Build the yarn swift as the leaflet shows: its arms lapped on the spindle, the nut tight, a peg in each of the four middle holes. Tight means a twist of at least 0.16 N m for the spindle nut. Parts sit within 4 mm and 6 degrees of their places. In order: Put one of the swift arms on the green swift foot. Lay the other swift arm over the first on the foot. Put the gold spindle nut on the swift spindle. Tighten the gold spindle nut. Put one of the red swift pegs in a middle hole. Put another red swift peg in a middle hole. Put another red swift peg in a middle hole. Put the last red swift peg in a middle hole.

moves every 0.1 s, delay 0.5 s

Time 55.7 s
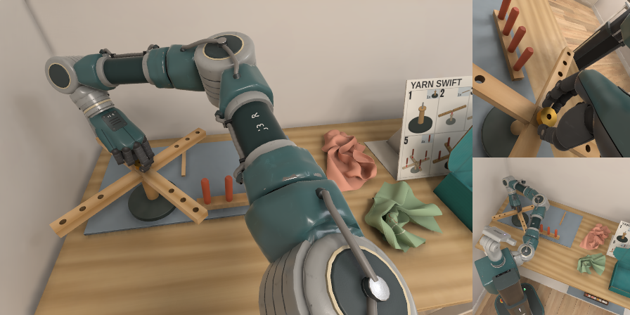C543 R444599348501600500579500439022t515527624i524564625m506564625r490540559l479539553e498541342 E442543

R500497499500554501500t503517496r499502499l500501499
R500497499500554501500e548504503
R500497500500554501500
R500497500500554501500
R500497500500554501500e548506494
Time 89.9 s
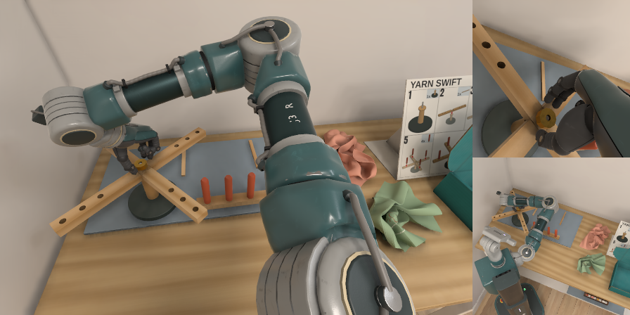C543 R443600349501600500521500598040t515519624i524574625m507574625r490540566l479539560e516536344 E442543

R500499498500472501500
R500499499500484501500
hold
hold
hold
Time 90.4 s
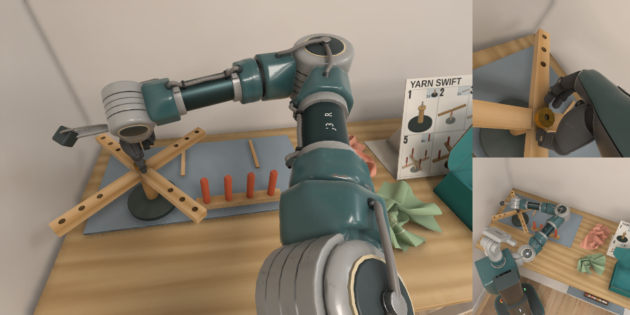C543 R443599349501600501439500579040t515519624i524574625m507574625r490540566l479539560e540544343 E442543

R501500499500500500500
Rt500503500i500497500m500498500
Rt500508500i500491500m500492500
Rt500512500i500488500m500488500
Rt500511500i500487500m500488500
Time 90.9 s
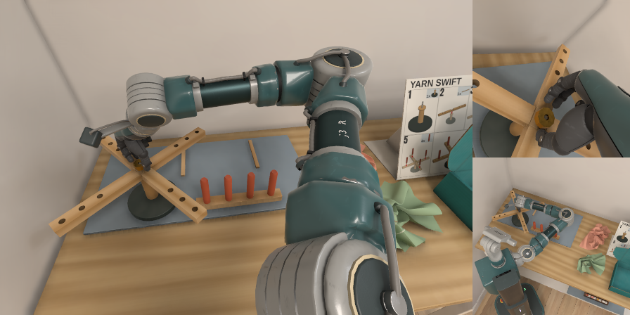C543 R442599349500600501425500566040t515519624i524574625m507574625r490540566l479539560e544546343 E442543

Rt500498500i499494500m500490500
Rt501509497i498495498m499499498r500500499l500500499
Rt502521493i498491496m499495496r500500497l500500497
Rt504530490i498488495m499492495l501500497
Ri498487495r500500497
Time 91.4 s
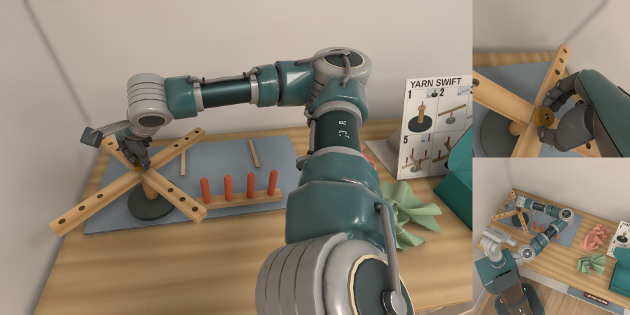C543 R443599349500600500425500566025t515525625i524565626m507565625r490540566l479539560e544546343 E442543

Ri497485495m500490496r500500497l501501498
Rt503527491l500500498
Rr500500497l500500498
Rr500500497l500500498
hold
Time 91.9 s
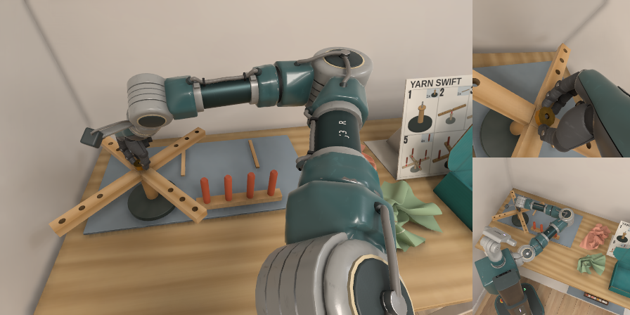C543 R443600349500600500424500566021t515527624i524564625m506563624r490540563l479539557e544546343 E442543

R500499499500501500500r500501498l500501498
R500499498500507500500
R500500497500514500500
R500500496500525500500t504527490r499501499l500501499e481488503
R500500497500533500500e472483503
R500500497500537500500
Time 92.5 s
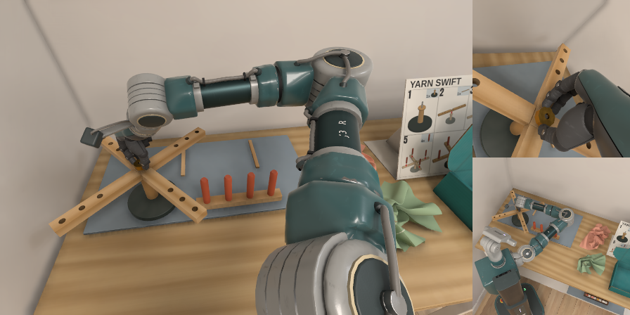C543 R443600349500600500425500566021t514527624i524564625m506563624r491540559l479540553e544546343 E442543

R500500498500537499500r500501499l500500499
R500500498500534499500
R500500498500530500500
R500500498500527500500t509526491m499488495r500501499
R501500498499527499500e474493498
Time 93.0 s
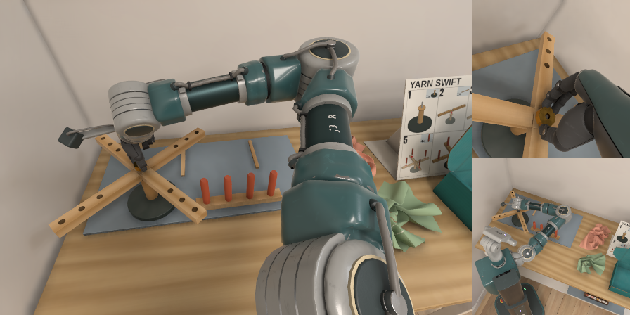C543 R442600348500600500451500587021t513528624i524564625m506563624r490541557l478542552e536542344 E442543

R500500498499527499500
R499500498500527500500t512526491i497484495
R499500498500527500500
R499500498500526500500t515526491i497484494m500490496
R499500498500517500500
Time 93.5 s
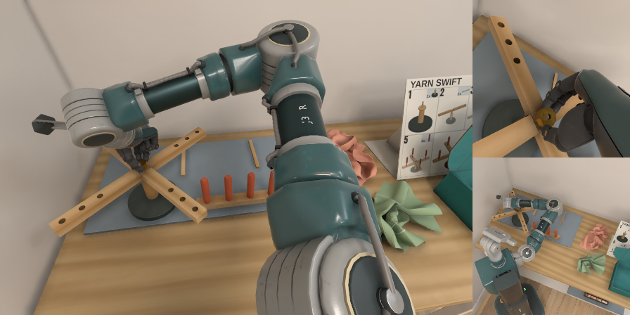C543 R443599348500600500512500599020t509529623i524564625m506563624r490543556l478542551e517536344 E442543

Rt517525491
Rt518526491
hold
Rt513520494i497488496m499492497
Rt505507499i499496499m500497499
